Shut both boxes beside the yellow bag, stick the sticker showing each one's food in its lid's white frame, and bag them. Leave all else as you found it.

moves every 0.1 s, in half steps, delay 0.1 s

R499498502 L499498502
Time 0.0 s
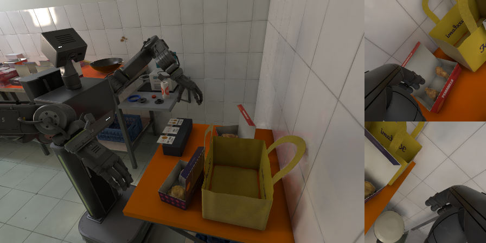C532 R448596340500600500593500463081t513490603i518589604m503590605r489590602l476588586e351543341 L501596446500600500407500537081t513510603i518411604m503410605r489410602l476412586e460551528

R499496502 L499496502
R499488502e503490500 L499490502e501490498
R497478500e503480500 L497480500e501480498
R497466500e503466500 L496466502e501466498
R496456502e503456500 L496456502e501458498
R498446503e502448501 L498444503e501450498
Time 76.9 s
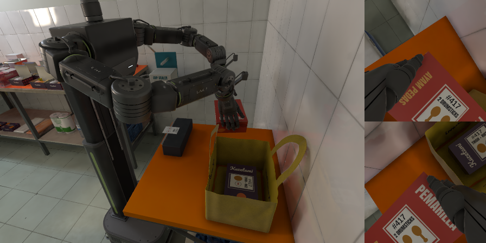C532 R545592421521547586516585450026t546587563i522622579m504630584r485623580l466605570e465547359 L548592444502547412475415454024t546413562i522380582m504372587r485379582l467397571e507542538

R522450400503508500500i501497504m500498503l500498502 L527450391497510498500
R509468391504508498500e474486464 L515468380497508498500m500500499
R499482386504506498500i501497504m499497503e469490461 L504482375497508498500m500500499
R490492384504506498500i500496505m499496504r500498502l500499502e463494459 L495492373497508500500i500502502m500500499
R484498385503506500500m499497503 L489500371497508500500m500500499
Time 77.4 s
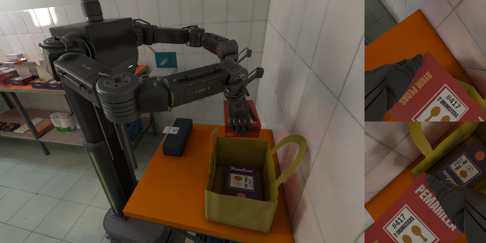C532 R548585398526547585513585449025t546587563i522622580m504629585r485622581l466604570e460544351 L552586420497547412471415456024t546413562i522380582m504372587r485379582l467397571e515541517

R481502386503508500500l500498502 L485502373497508500500m500500499
R479504386503508500500i501496505r501498502l500499501 L485506373496508499500m500500498
R479506386503508500500l500499501 L482506374496508499500m500500497
R476508386503508500500i501497504m500497503r501497503l500498502 L481508376496508499500m500500498r500501502e490504374
R476508386503508500500i500496505r500498502 L478508376497508500500m500498495l499500501
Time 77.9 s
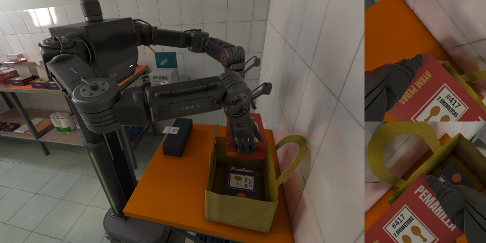C532 R545586375530547583510585449025t546587563i523621581m503629585r486622581l466603571e453544345 L550587397492547412469415457025t546413562i522379581m504371585r485378581l467396571e516543498

R475508388501506498500i500496504r500498502 L480508377497508500500m500498495
R478506410501506498500l500499501 L482506398m500500501
R486502448i500496504r500499502 L487502436i501504505m500499500r500502503l500502502
Ri500497502m500498502l501499501 L490498473m500502504l501502503
L494496495496500499500m500502504r500501502
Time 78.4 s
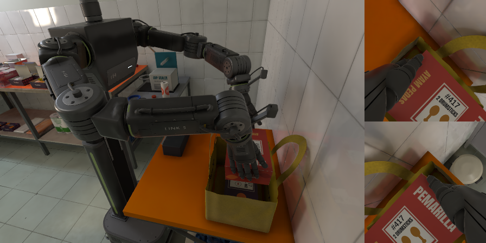C532 R541588354534547582508585448023t546587563i523619583m504627587r486621583l467602573e447545340 L547589376488547413468415458026t546413562i522378580m504369583r485377581l466395570e511543474

Ri500498501 Lm500502503r500502503
Ri500498501 Ll500503503
Ri499498501 Ll501504504
Ri499498500m500499501r499500500 Ll500503503
Ri499499499l500500501 Li501504505l500502502
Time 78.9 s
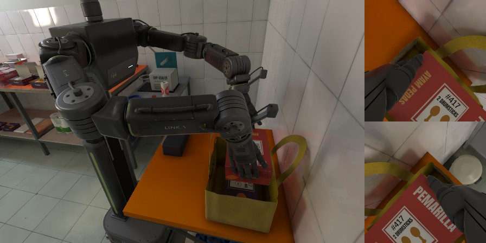C532 R541588355534547581508585448024t546587563i523620582m504628586r485621583l467602572e447545340 L547589377488547413468415459025t546413562i522379581m504371585r485378582l467397571e511543474

Ri500499499 Lr500501501
Ri500499499l499500501 Li501503503
R499502512i500501498m500498503r500499501 L496502499i501504504r500502501
R499528512i500501498e509510509 L496528502i500504505r500501501
R499558514i500498503m501498503l500500501e512524514 L495558504i500503503r500502501
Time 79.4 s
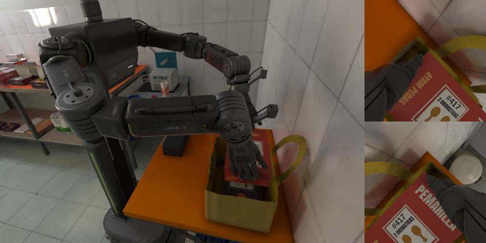C532 R541590355534547581508585448025t546587563i522621578m503630585r485623581l466604571e447545341 L547590377488547412467415459024t546413562i523380583m504371585r485379582l467397572e511544474

R499582514i500500501r500498502l500499501e516534519 L495582504l500501501
R501590513i500500502m501498502 L495592504
R500592510i500499502m501497503l500499500 L494594501i500503502r500502502
R499588509l500499501 L494590501
R499574509i500498503r501497503l501498502 L493574500i499503503
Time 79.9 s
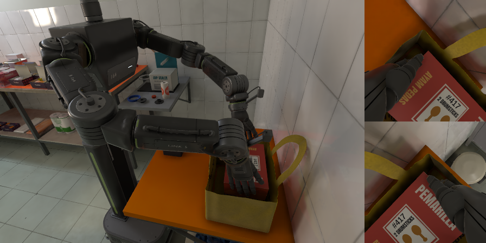C532 R541608356534547582508585448026t546587563i522622579m503630584r485623581l466604570e449553345 L547609377488547412468415459025t546413562i523380581m504371585r485379582l467397571e507553471

R499556509m501497504l501499502 L494554501i499505504
R498532506i500498503l501498502 L496532502
R498514506i500497504r500497504 L496516505l500502502
R498504506m501498502r500497504l500498502 Li499503504r500501502
Rl500498502 Lr500501502
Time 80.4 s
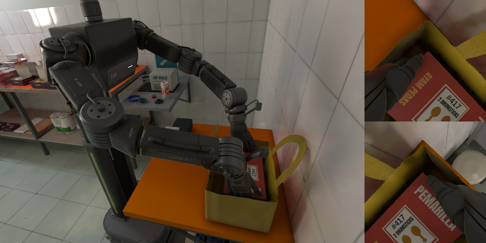C532 R541616355534547582508585448025t546587563i523621581m504629586r485621582l467603571e451556347 L547617378488547412468415459024t546413562i523381581m504371585r485380582l467398572e504557469

Rr500498502l500498503 Lr500502502l500501502
Rm500498502l500498502 Li499504504r500500501
Rl499499501 Li499504504l500500501
Ll500501501
Rm500499501r500499501 Lr500500499l500502502
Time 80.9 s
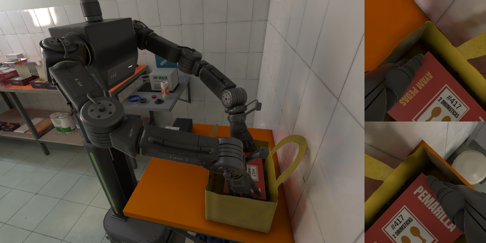C532 R541616355534547582508585448024t546587563i523620582m504628587r485621583l467602572e451556347 L547617378488547412467415459024t546413562i523381582m504371585r485379583l467397572e504557469

R498498503500500500500 L495498504501500498500r500503503
R497498498492502501500i499499501l500500501 L499500509508498499500i499503504r500500499l500501501
R496492495489502502500r500500501 L499492512510496497500l500500499
R495476496m500501500l500500499 L500476510508498499500r500497496l500498498
R496446499i500501499m500501498r500501499 L497444508i500497498l500498498e518466513
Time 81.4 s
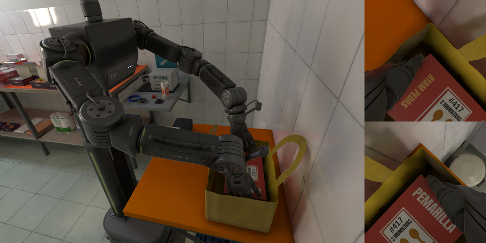C532 R541616354534551579507583444023t546587563i522619583m504627587r485621583l466603573e451556347 L547617379490551414467417455023t546413562i522383586m504371585r485381586l467398573e504557468

R498406503m500501499l500499500 L498406506i501496496e528450520
R498376503m500501499l500499500 L498378506e531436525
R498362503500500500500i500500499r500499500l500502497 L496364505
R493370490 L502370518
R486390461r500499500e496448485 L509390546i500500499
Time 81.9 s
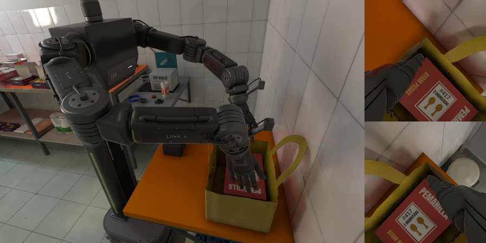C532 R541595354535552578506582443025t546587563i522620582m504629586r486618586l467600575e447547342 L547596379490552415467418454025t546413562i523380582m504371585r485381585l467397572e510546473

R472418433r499504495e488454482 L509418576
R453442415e471458475 L504444604
R430464420e447470464 L480466614
R407480438r500503496 L452480608
R411492463 L442492581
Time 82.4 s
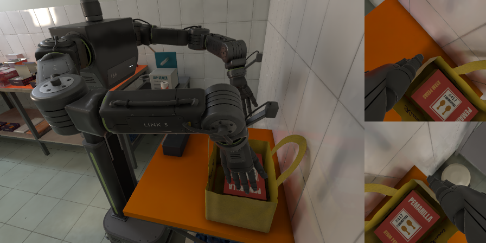C532 R530581338535551578506582443025t546587563i522620581m504629586r485619585l467601574e437537334 L546581398490552415467418454025t546413562i523380581m504371585r485381585l467397572e517539496

R438498483 L456496547
L479500519500500500500
hold
hold
hold
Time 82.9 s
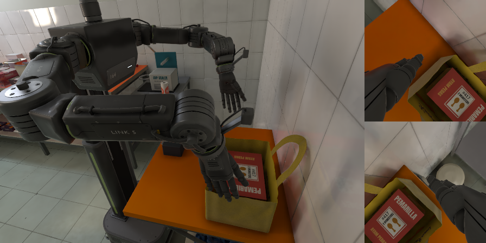C532 R523581335534551579506582444025t546587563i522620581m504629586r485619585l467601574e431537331 L541581404491552415467418454025t546413562i523380581m504371585r485381585l467397572e517539503

R496496505
hold
R494496505 L496498505
R495496506 L498498506
L498498506
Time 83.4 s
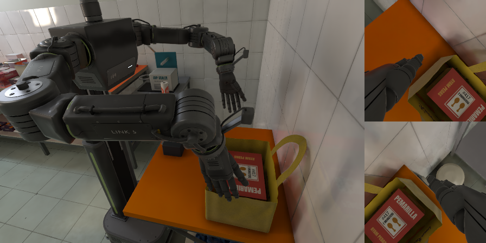C532 R522580336535551579506582444025t546587563i522620581m504629586r485619585l467601574e430537331 L541581404491552415467418454025t546413562i523380581m504371585r485381585l467397572e517539503

hold
hold
hold
hold
hold
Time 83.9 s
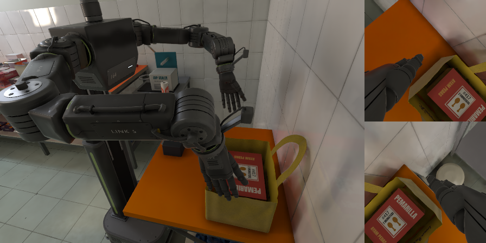C532 R522580336534551579506582444025t546587563i522620581m504629586r485619585l467601574e430537331 L541581404491552415467418454025t546413562i523380581m504371585r485381585l467397572e517539503

hold
hold
hold
hold
hold
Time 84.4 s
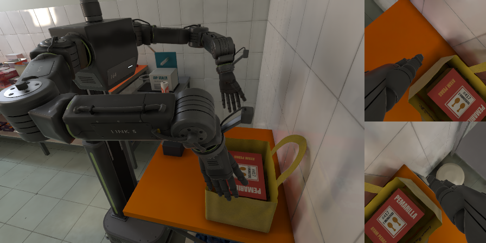C532 R522580336534551579506582444025t546587563i522620581m504629586r485619585l467601574e430537331 L541581404490552415467418454025t546413562i523380581m504371585r485381585l467397572e517539503

done
